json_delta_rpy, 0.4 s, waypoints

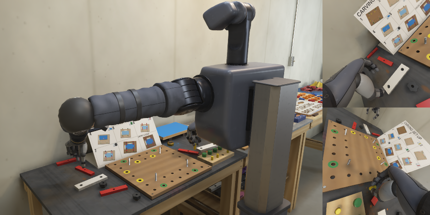R 403 -138 71, -1 0 -100, 57 82 -1, 5, tips 15 35 124, 24 54 126, 7 55 125, -10 41 60, -22 41 54. L 468 441 100, 0 0 -100, -99 13 0, 51, tips 15 -14 124, 24 -80 125, 6 -80 125, -10 -40 66, -22 -39 59. Base. Camera -596 761 628, 80 -55 -26, -56 -83 0

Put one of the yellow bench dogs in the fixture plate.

{"right": {"position": {"x": 55.8, "y": 87.9, "z": 0.3}, "rotation": {"roll": 0.1, "pitch": -0.3, "yaw": -0.2}, "grip": 0.00, "thumb": {"thumb_x": -0.4, "thumb_y": 7.1, "thumb_z": -1.8}, "index": {"index_x": -0.6, "index_y": -3.5, "index_z": -1.2}, "middle": {"middle_x": -1.0, "middle_y": -3.9, "middle_z": -1.9}, "ring": {"ring_x": 0.0, "ring_y": 1.2, "ring_z": -2.2}, "little": {"little_x": 0.4, "little_y": 0.0, "little_z": -0.1}}, "left": {"position": {"x": -0.4, "y": 0.0, "z": 0.1}, "thumb": {"thumb_x": 0.0, "thumb_y": 0.3, "thumb_z": 0.0}, "index": {"index_x": 0.0, "index_y": -0.2, "index_z": 0.0}, "middle": {"middle_x": 0.0, "middle_y": 0.1, "middle_z": 0.0}, "ring": {"ring_x": 0.0, "ring_y": 0.0, "ring_z": -0.2}, "little": {"little_x": 0.3, "little_y": -0.1, "little_z": 1.2}}, "base": {"forward": -0.4, "left": 0.0, "turn_left": 0.0}}
